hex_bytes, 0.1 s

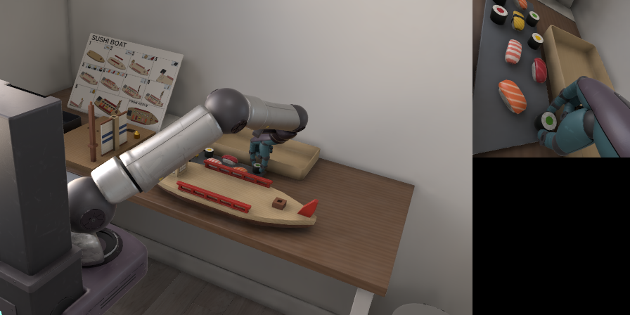R 138 690 1298, 0 100 0, -53 0 85, 14, tips 15 26 125, 16 66 126, 6 44 73, -10 40 65, -21 40 58. Base. Camera 721, 5 46 89, 100 -10 0

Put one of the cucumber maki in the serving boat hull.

823804773800800800FFF8008008008008008008008027EF8008008007FF8007F4800800800
